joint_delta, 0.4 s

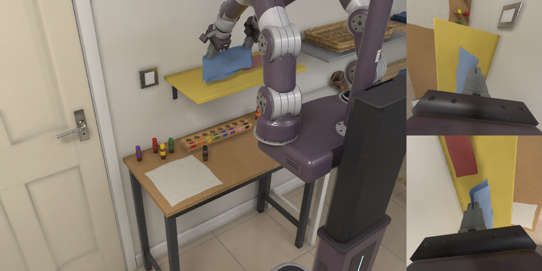R joints -14 11 20 95 -20 23 -59, 556 -95 504, 55 0 -83, -83 1 -55, 2. L joints -16 10 23 90 -20 26 -59, 558 86 503, 54 1 -84, 84 0 54, 2. Torso joints 900. Base. Camera -604 866 1027, 71 -45 -54, -55 -84 -2

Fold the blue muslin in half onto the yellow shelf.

R503580481407487502505499 L523576479421505487472499 B500500500
